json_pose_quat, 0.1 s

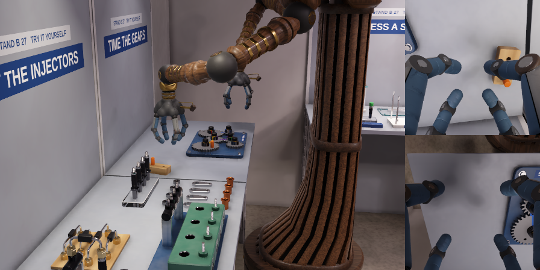R 366 -361 148, 0 0 -100, 70 71 0, 120, tips 0 -70 179, 69 0 179, 0 70 179, -69 0 179. L 611 260 129, -1 0 -100, -57 82 0, 56, tips 0 38 178, 38 0 178, 0 -38 179, -37 0 179. Base. Camera 162 2208 742, 15 -95 -29, -99 -15 0
{"right": {"position": [0.366, -0.361, 0.148], "rotation": [0.000, 0.379, 0.925, 0.001], "gripper": 0.120, "thumb": [0.000, -0.070, 0.179], "index": [0.069, 0.000, 0.179], "middle": [0.000, 0.070, 0.179], "ring": [-0.069, 0.000, 0.179]}, "left": {"position": [0.611, 0.260, 0.129], "rotation": [0.005, 0.301, -0.954, -0.001], "gripper": 0.056, "thumb": [0.000, 0.038, 0.178], "index": [0.038, 0.000, 0.178], "middle": [0.000, -0.038, 0.179], "ring": [-0.037, 0.000, 0.179]}, "base": [0.000, 0.000, 0.000]}

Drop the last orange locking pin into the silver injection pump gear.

{"right": {"position": [0.367, -0.361, 0.148]}, "left": {"position": [0.648, 0.303, 0.129], "rotation": [0.001, 0.346, -0.938, 0.000]}}
